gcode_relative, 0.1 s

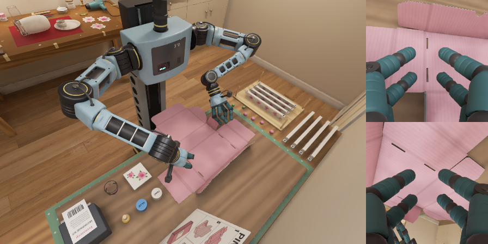R 507 -237 121, -2 43 -90, -82 -53 -23, 27, tips 18 -22 131, 19 21 131, -19 21 131, -19 -21 131. L 468 80 114, 78 -11 -62, 1 -98 19, 26, tips 19 21 131, 19 -21 131, -19 -21 131, -19 21 131. Base. Camera 741 -487 782, -45 45 -77, 65 76 6

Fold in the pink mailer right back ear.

T1 G91 G1 X-6.8 Y-4.4 Z2.8 A0.9 B3.2 C-6.1 S26.1
T2 G91 G1 X-0.7 Y-0.4 Z-0.8 A0.0 B0.0 C0.0 S26.6
